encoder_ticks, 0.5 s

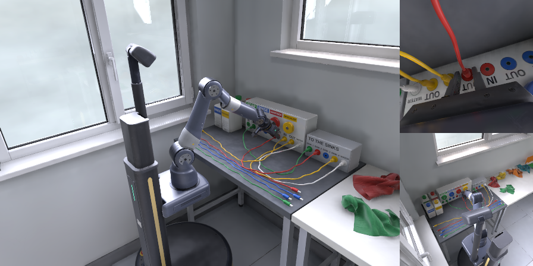R joints 16 33 88 30 20 -39, 638 -122 58, 67 -1 -74, 2 100 1, 28. Torso joints 369. Base. Camera -579 -1112 812, 51 75 -42, 81 -59 -6
2227,2425,3052,2393,2280,1600,28,369,0,0,2048

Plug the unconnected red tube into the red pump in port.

2257,2342,3101,2315,2318,1698,28,369,0,0,2048
